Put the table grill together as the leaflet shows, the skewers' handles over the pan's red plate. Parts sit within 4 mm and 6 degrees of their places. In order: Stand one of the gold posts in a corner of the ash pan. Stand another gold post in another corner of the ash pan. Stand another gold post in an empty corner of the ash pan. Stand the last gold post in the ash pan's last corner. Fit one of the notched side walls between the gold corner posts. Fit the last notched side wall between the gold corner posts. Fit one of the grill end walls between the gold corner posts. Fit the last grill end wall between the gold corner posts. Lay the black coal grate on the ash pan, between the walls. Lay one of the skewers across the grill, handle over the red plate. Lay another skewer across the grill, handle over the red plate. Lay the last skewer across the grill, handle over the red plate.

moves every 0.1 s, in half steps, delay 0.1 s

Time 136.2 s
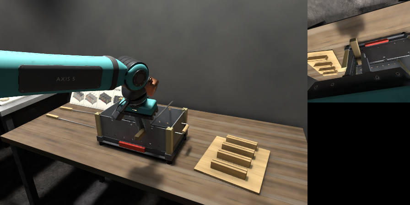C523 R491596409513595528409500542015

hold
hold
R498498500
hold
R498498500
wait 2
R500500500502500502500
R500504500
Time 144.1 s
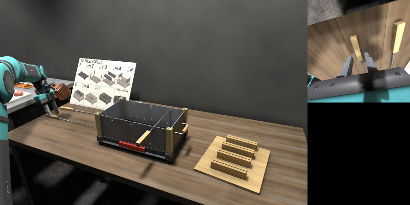C523 R359632512526596488542500591035

R500512498
hold
hold
R500496498500500500465
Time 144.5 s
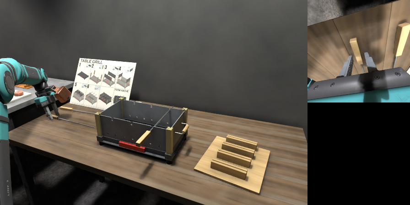C523 R359634513526596488542500591035

hold
hold
hold
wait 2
R500484498
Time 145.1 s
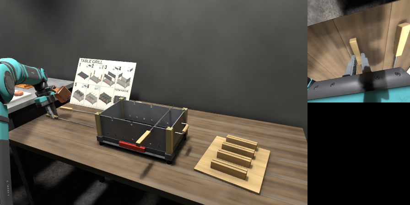C523 R359634513526596488542501591015

R502466496500498500500
R514438488500494498500
R525416475500490498500
R539398465502484498500
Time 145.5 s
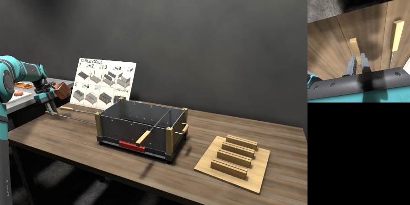C523 R361628512527596488540501592015

R549392457502480500500
R557394453500476500500
R559398450500474498500
R559400450500472498500
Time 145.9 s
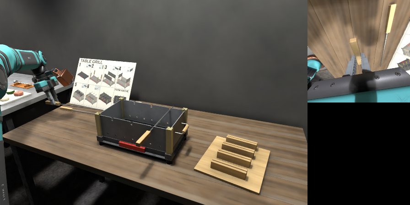C523 R370608504528596492526500596015

R559398448500470498500
R563400448500468498500
R563404446500466498500
R569412442500466498500
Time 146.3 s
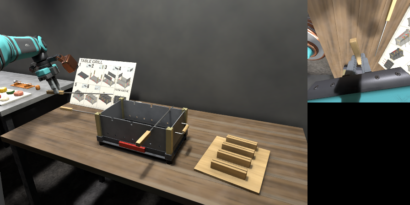C523 R381590495529596498506500600015

R574418436500464498500
R578428432500464500500
R584438428502462500500
R588452426502462498500
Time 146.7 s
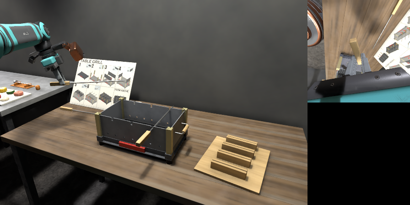C523 R395575483529596505482500598015

R590464422502462498500
R592476420500462498500
R592486420500462498500
R594496420500462498500
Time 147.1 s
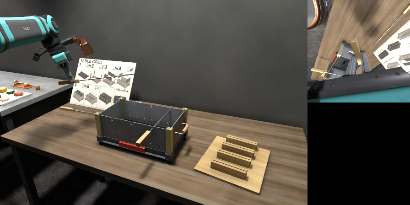C523 R413570469526596513457500590015

R592502418502464498500
R592510418502464498500
R592516418502464498500
R592524420500466498500
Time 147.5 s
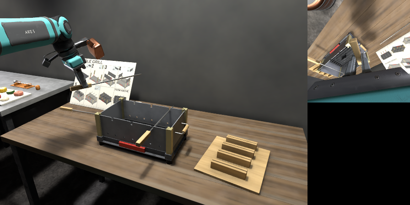C523 R430571454523595520436499577015

R590530422500468498500
R588536424500468498500
R584544424500470498500
R582550426500472498500
